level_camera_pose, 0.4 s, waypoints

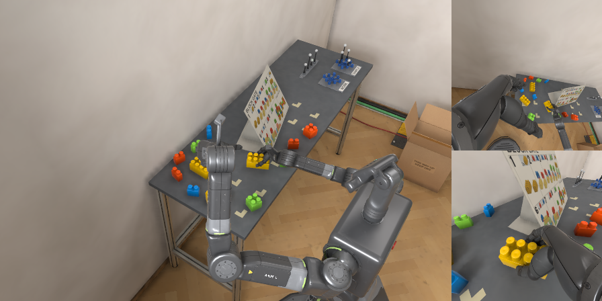R 166 1477 1360, -62 78 9, 13 -2 99, 50, tips 15 13 125, 21 78 126, 4 78 125, -13 78 121, -27 77 109. L -10 904 890, 48 58 66, 88 -30 -38, 96, tips 15 12 123, 21 -106 124, 4 -106 125, -13 -107 122, -28 -104 102. Base. Camera 1540, 0 72 69, 100 0 0
R542869590438578509513498599050t500500500i500500500m500500500r500500500l500500500 L498726472548558566588470462096t500500500i500500500m500500500r500500500l500500500 B500500500

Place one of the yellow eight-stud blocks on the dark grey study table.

R543874590438578510513498599035t500524496i500486498m500493499r500497500l500499500 L497726473548558566588470462096
